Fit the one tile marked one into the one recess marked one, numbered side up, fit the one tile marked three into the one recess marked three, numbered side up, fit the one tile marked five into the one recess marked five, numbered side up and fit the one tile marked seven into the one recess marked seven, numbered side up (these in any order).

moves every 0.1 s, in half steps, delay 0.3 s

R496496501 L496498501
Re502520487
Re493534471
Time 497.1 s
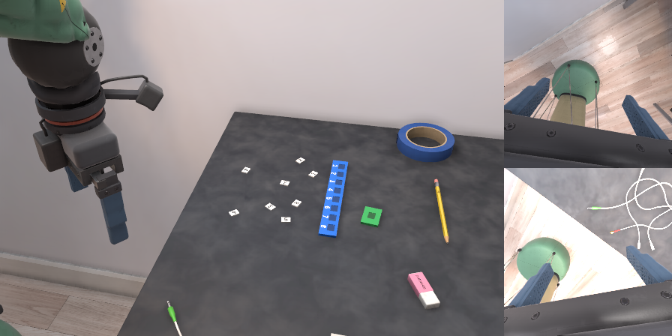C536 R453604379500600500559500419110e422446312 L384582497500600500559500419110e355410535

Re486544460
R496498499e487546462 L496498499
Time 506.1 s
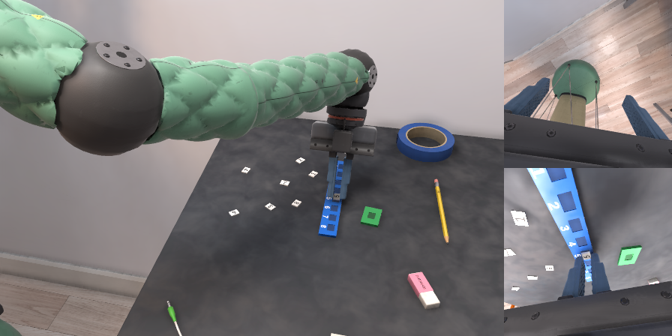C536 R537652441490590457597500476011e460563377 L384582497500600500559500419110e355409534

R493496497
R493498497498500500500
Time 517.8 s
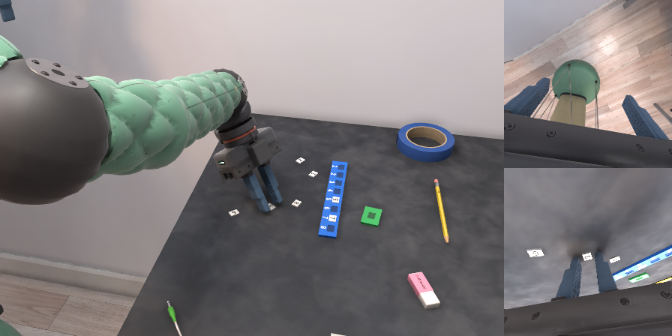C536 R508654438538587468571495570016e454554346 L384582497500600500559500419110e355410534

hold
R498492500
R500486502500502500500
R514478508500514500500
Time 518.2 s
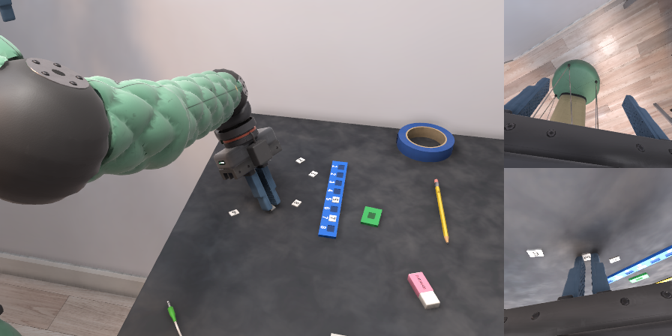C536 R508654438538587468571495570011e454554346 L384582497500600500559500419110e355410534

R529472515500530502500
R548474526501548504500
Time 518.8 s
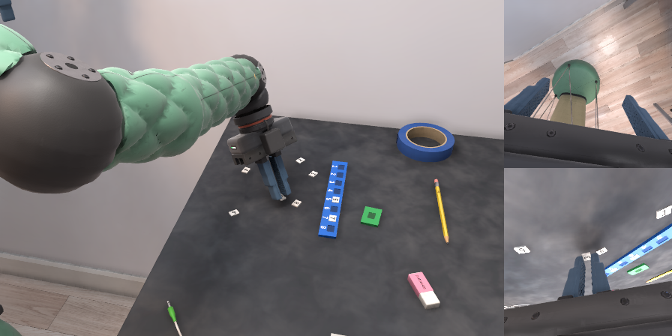C536 R514650441529587461584496554011e456555353 L384582497500600500559500419110e355410534

R569502534505568503500
R554506527502552502500 L496498499
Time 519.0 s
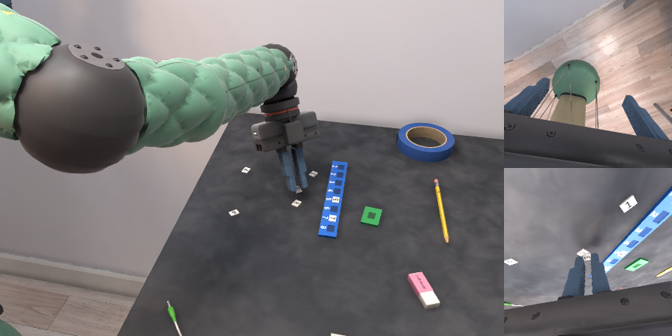C536 R522649445517588456595497531011e459557363 L384582497500600500559500419110e355410535

R539506521502538500500
R518502511502520498500
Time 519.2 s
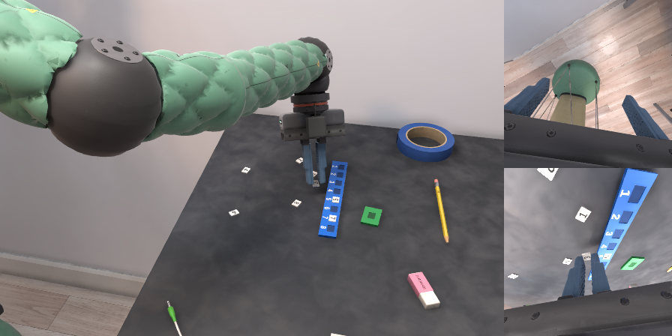C536 R531649450503589454600499505011e461560374 L384582497500600500559500419110e355410534

R505498503
L496498499
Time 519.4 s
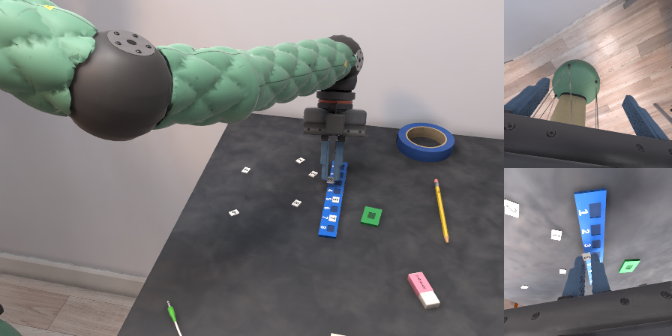C536 R537650453492589456599501485011e461563385 L384582497500600500559500419110e355410534

R498496498500500500500
hold
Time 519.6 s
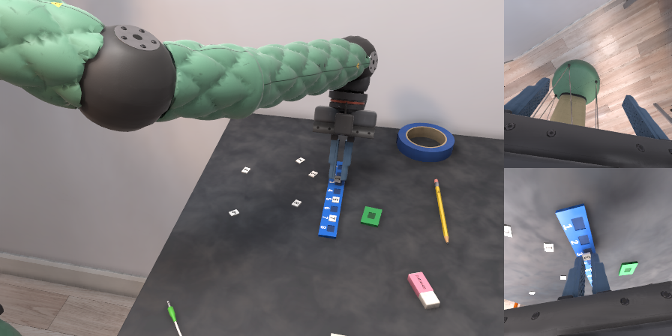C536 R540651454489590457597501476011e462563389 L384582497500600500559500419110e355410534

hold
R496500501
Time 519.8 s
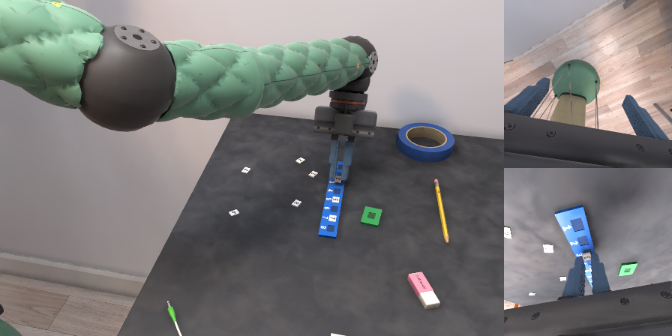C536 R540651454489590457597500476011e462563389 L384582497500600500559500419110e355410534

R496502501 L496498501
R498504498
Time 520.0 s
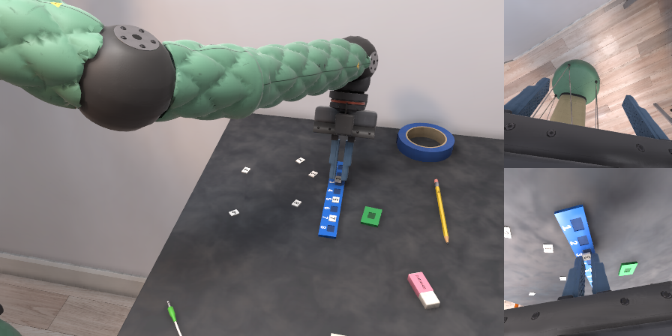C536 R540651454489590457597500476011e462563390 L384582497500600500559500419110e355410534

R498502498
hold
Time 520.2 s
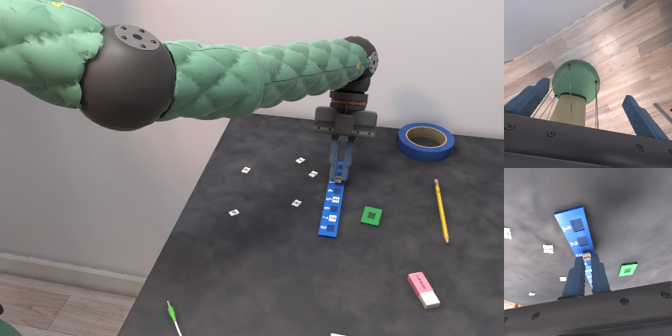C536 R540651454489590457597500476011e462564390 L384582497500600500559500419110e355410534

R498498500
R500496498
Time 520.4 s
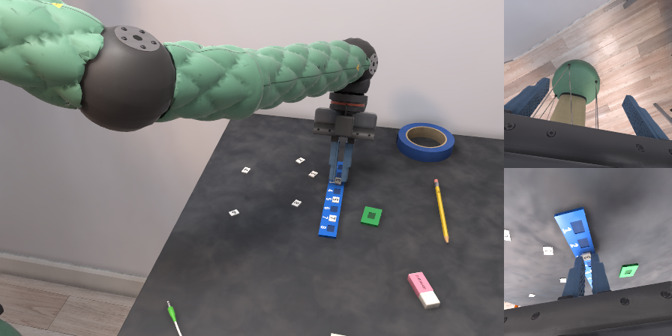C536 R540652454489590457597500476011e461564390 L384582497500600500559500419110e355410534

R499498496
R498498498494500501500
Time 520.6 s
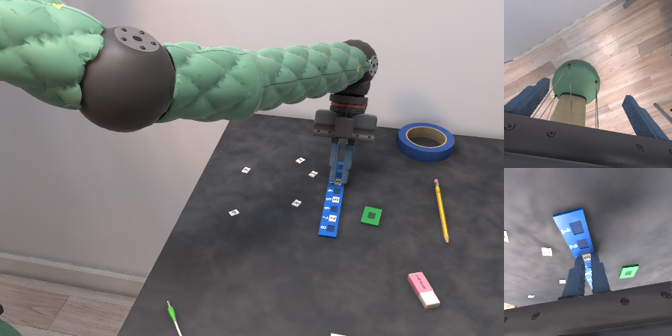C536 R540653454489590457597500476011e461564390 L384582497500600500559500419110e355410534

R498496500490500502500
hold
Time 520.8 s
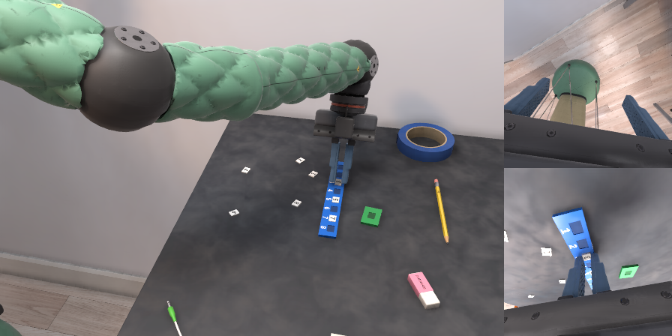C536 R540653454489590457597500476011e461564390 L384582497500600500559500419110e355410534

hold
hold
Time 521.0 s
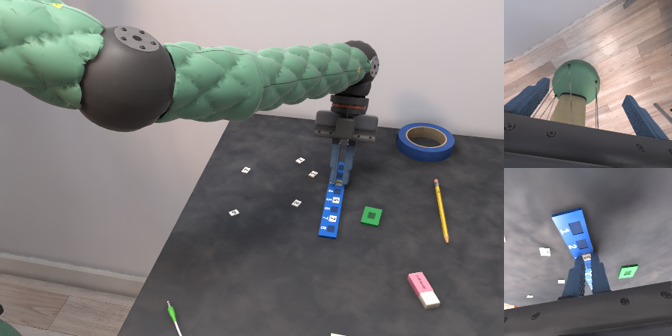C536 R540653453489589456597500476011e461564391 L384582497500600500559500419110e355410534

R495496497498500500500
hold
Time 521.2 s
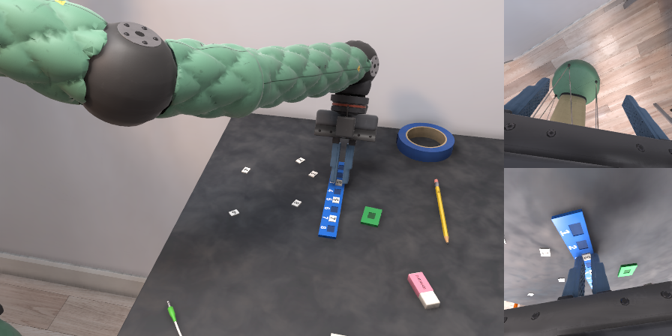C536 R540653454488587453597500476011e462564393 L384582497500600500559500419110e355410534

hold
R498496500
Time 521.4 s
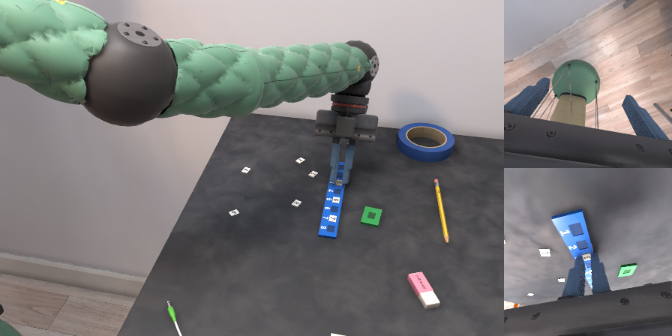C536 R540653454488588453597500476011e462564393 L384582497500600500559500419110e355410534

hold
hold
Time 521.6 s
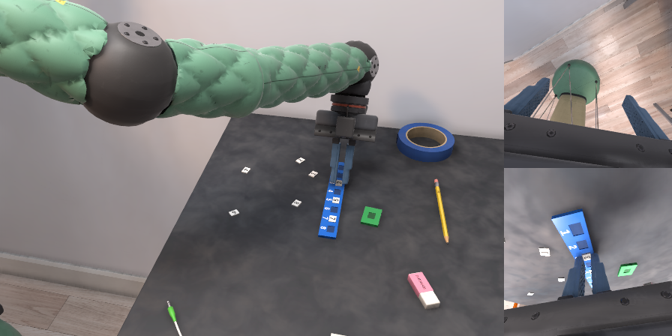C536 R540653453488587452597500476011e462564393 L384582497500600500559500419110e355410534

R496498501
R496498501500500500511
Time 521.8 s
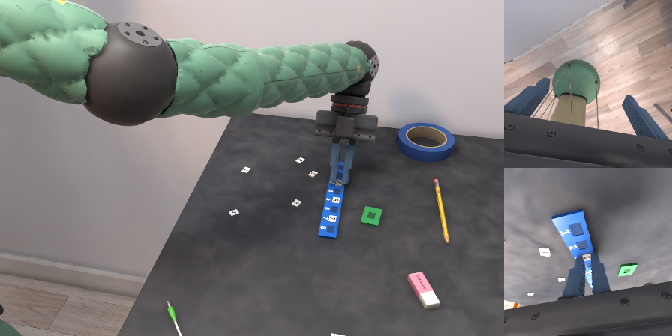C536 R540653453488587452597500476011e462564393 L384582497500600500559500419110e355410534

hold
hold
hold
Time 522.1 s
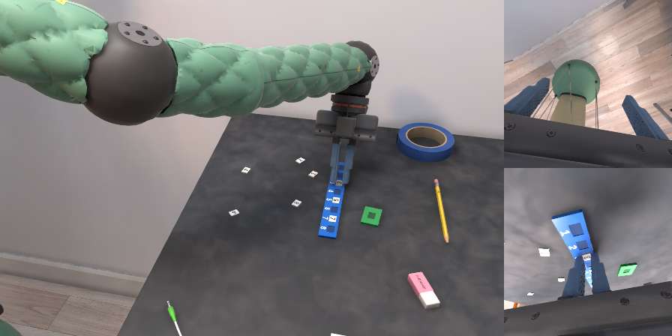C536 R540653453488587452597500476011e462564394 L384582497500600500559500419110e355410534

hold
hold
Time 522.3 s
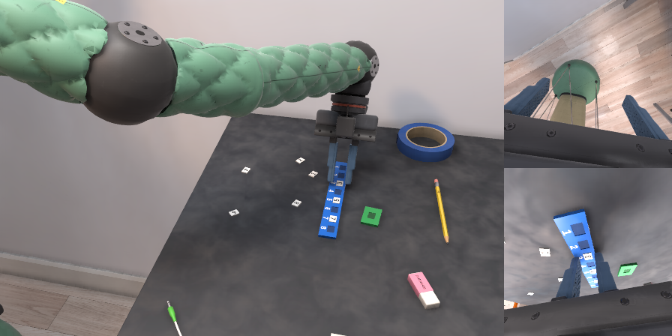C536 R540653453488587452597500476022e462564394 L384582497500600500559500419110e355410534

R498492498
R500488498499500496478
R505482495494500477500
R511482494488500459500e502490489
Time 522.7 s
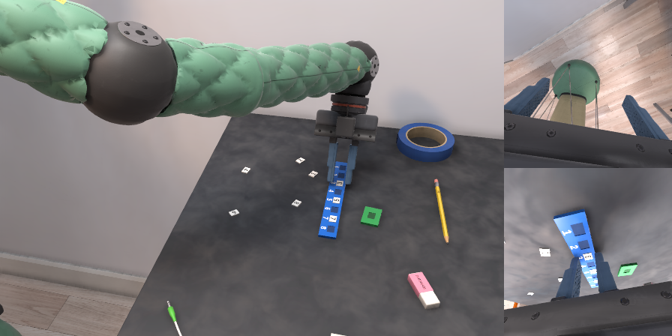C536 R540653453488587452597501476022e462564394 L384582497500600500559500419110e355410534

R509488494492500469500 L496498499
R502496498495500487500
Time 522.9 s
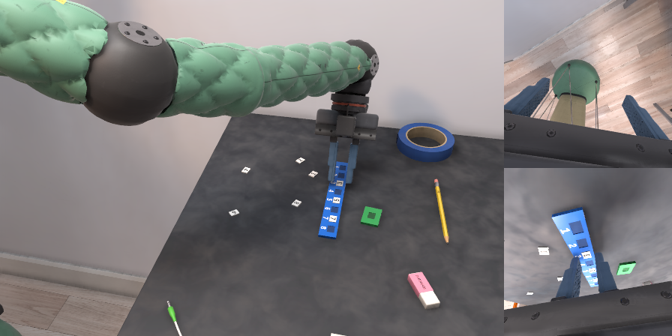C536 R541652453490587452597498476016e462564393 L384582497500600500559500419110e355410534

R498504498
R498504500500500500500
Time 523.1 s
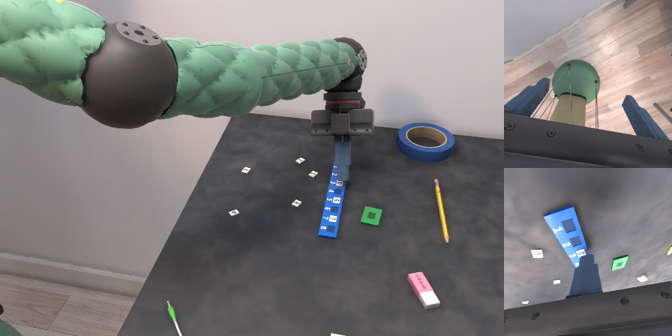C536 R542650452504585448595481476000e462562389 L384582497500600500559500419110e355410534

R498502500
R496500501
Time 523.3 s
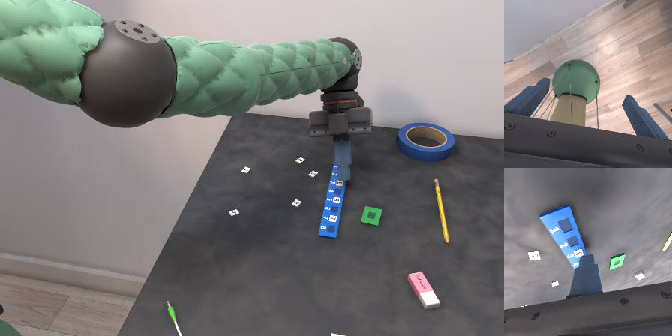C536 R542651452506585447595479476000e462562389 L384582497500600500559500419110e355410534

R496498501
hold
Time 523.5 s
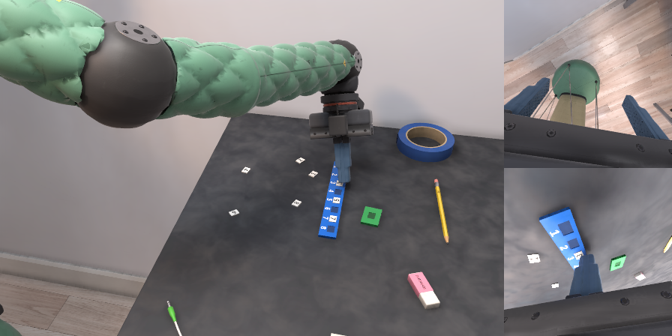C536 R543651452505585447595479476000e462562389 L384582497500600500559500419110e355410534

R498496502
hold
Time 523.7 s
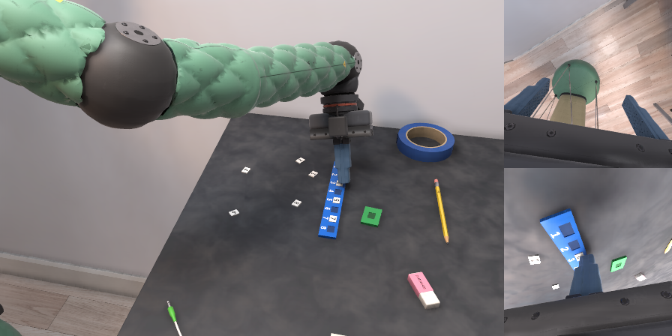C536 R543652452505585447595479476000e462562389 L384582497500600500559500419110e355410534

R498496502
R498496502
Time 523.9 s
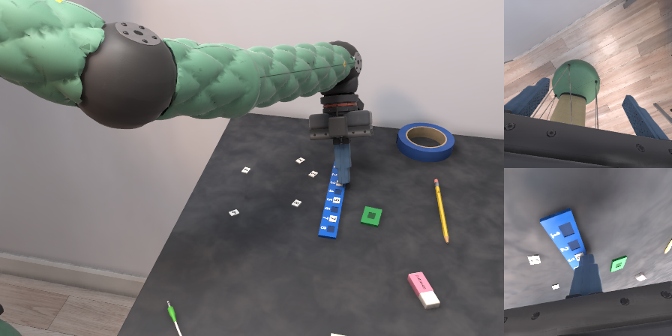C536 R543652452505585447595479476000e462563389 L384582497500600500559500419110e355410534

hold
R496494501500500500522
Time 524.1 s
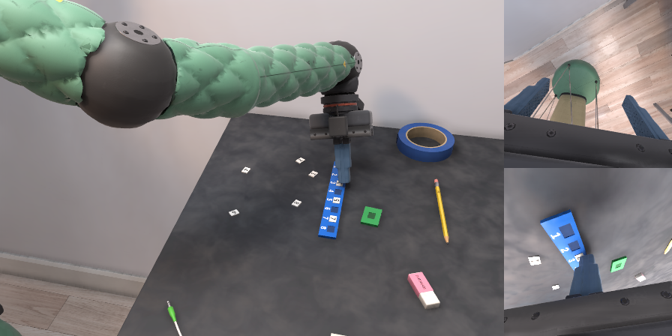C536 R543652452505585447595479476000e462563390 L384582497500600500559500419110e355410534

R496490501
R496486501501500504500
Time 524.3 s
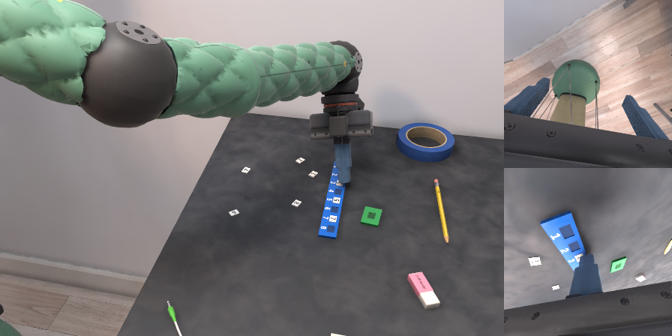C536 R543652453505585447595479476000e462563390 L384582497500600500559500419110e355410534

R488492502508500521500
R480500504513500538500
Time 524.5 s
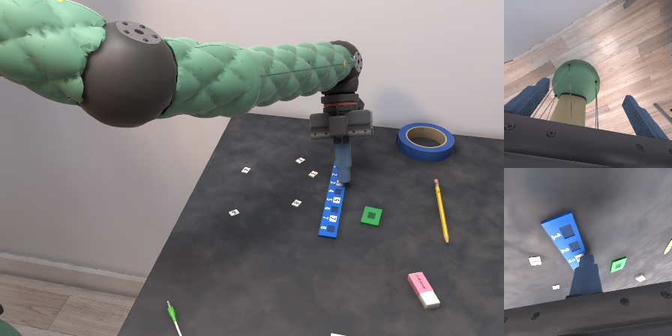C536 R543652453505585447595479476008e462563390 L384582497500600500559500419110e355410534

R482502503510500531500
hold
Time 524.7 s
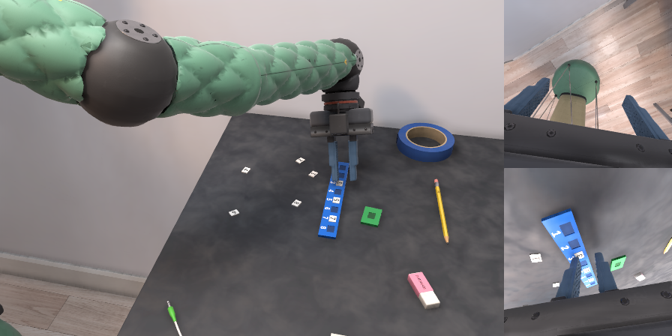C536 R543651453503585448596482476022e462562390 L384582497500600500559500419110e355410534

hold
hold
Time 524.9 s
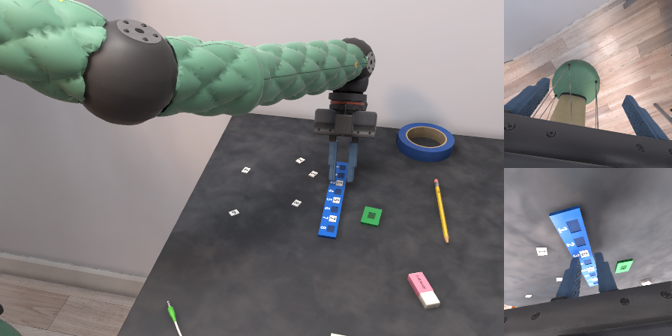C536 R541651453490587452597498476022e462563392 L384582497500600500559500419110e355410534

hold
R498490498
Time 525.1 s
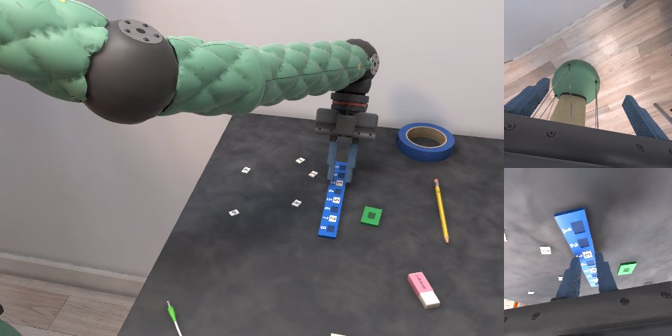C536 R540652454488587453597500476022e462563393 L384582497500600500559500419110e355410534

R498486500
R494480503509504496500
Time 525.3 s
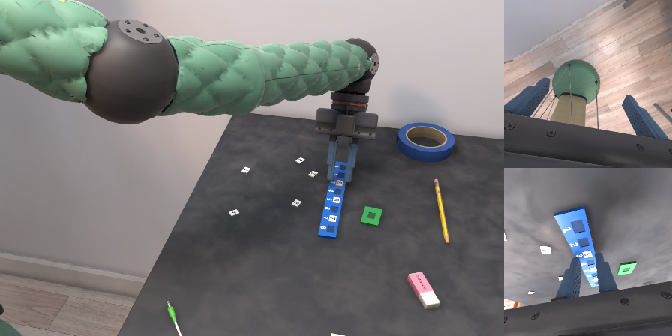C536 R540652453488587453597500476022e462563393 L384582497500600500559500419110e355410534

R489478508521508492500
R484482511534514488500
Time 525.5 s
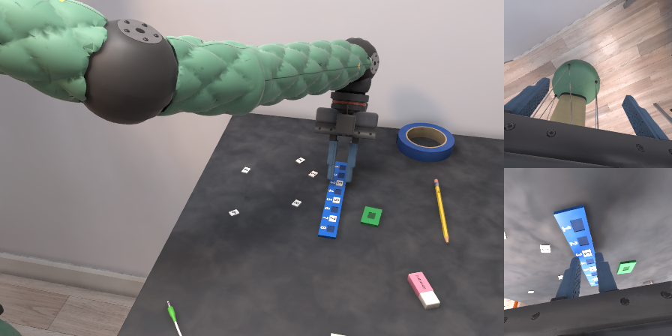C536 R540651453488587453597500476022e462563392 L384582497500600500559500419110e355410534

R479488518546518483500
R477494520553520478500
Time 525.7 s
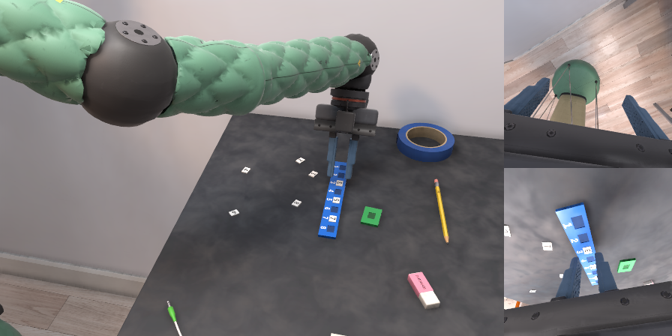C536 R540649454489590457597500474022e462563390 L384582497500600500559500419110e355410534

R478498522556522473500e468516404
R478502522554522472500
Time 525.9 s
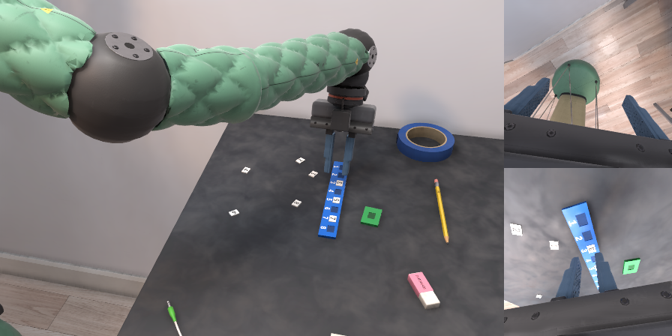C536 R538648455491595470595499469022e461563382 L384582497500600500559500419110e355410534

R478504524553524470500
R476504525551522468500
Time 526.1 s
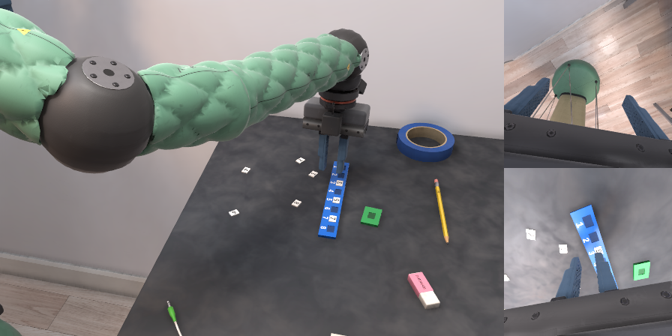C536 R536648457498599489592497462022e458564371 L384582497500600500559500419110e355410534

R478504522547520467500
R483504517538516473500
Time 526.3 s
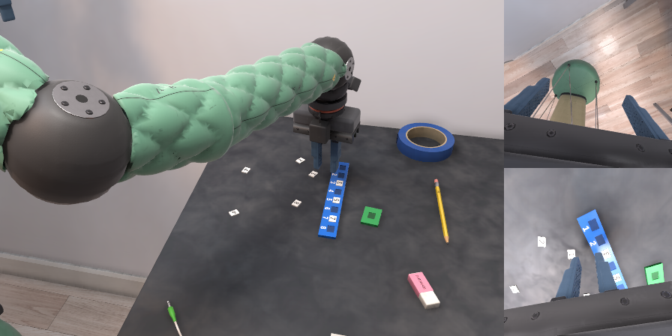C536 R534648460509599508588496454022e454565360 L384582497500600500559500419110e355410534

R486504513527510481500
R491502508515506491500
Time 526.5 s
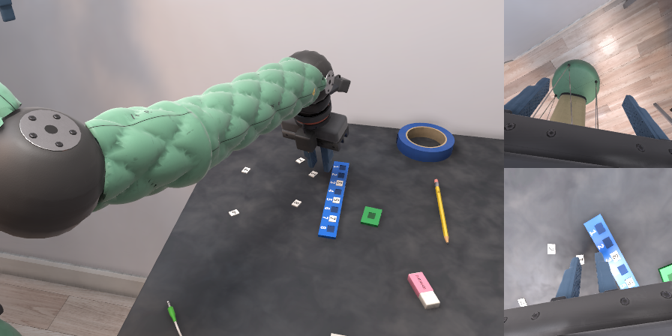C536 R532649462522595524584495446022e450567350 L384582497500600500559500419110e355410534

R496498503506502497500
hold
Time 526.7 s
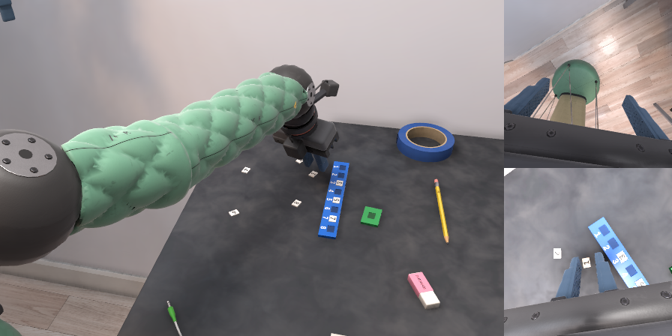C536 R530650464531589534580494441022e445569344 L384582497500600500559500419110e355410534

hold
R496496499
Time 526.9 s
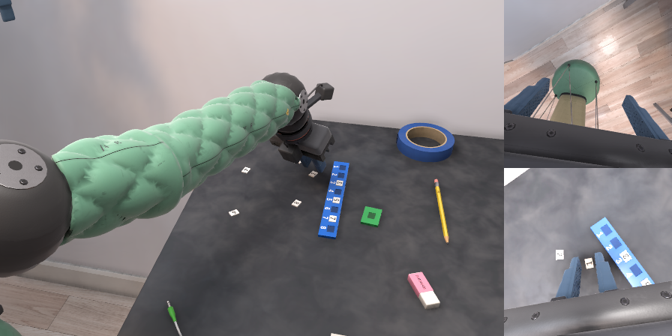C536 R530650464534587537579495439022e444570342 L384582497500600500559500419110e355410534

hold
hold
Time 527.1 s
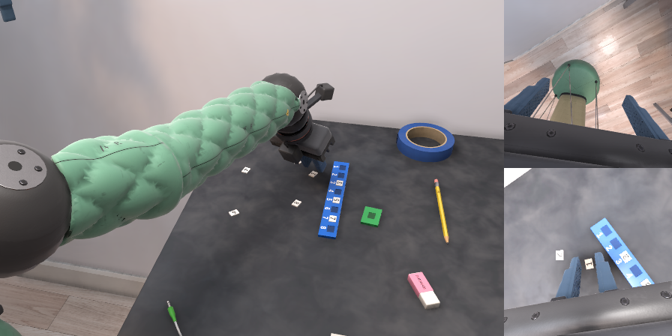C536 R530650464534586537579495439022e443570342 L384582497500600500559500419110e356410534

R496496501
hold
